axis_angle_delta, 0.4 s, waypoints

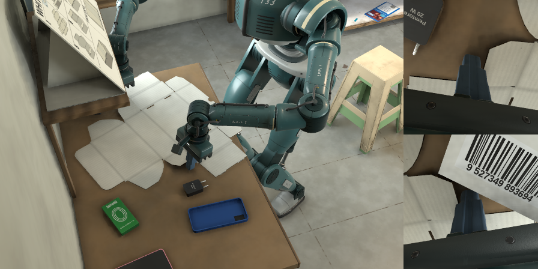R 551 -176 20, 13 7 -99, 1 -100 -7, 0. L 549 202 19, 15 -7 -99, 0 -100 7, 0. Base. Camera 1095 977 1184, -41 -54 -74, -78 63 -3

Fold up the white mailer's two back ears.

right position: 0.1 1.6 1.4; rotation: 1.00 -0.01 -0.01 3.8
left position: 0.0 -1.6 1.3; rotation: -1.00 -0.08 0.00 3.7
base: 0.0 0.0 0.0
